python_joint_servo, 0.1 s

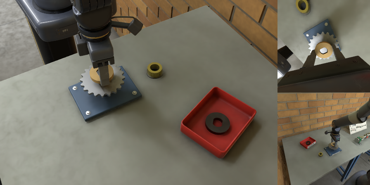R joints 7 31 94 -1 55 -81, 474 -51 970, -1 -1 -100, 96 -26 -1, 56. Torso joints 529. Camera 946 -237 1522, -52 32 -79, 54 84 -2
arm.servo_j([0.116, 0.542, 1.644, -0.016, 0.966, -1.410])
arm.gripper.move(0.056)
torso.move(0.529)

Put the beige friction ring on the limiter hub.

arm.servo_j([0.117, 0.560, 1.655, -0.016, 0.937, -1.411])
arm.gripper.move(0.046)
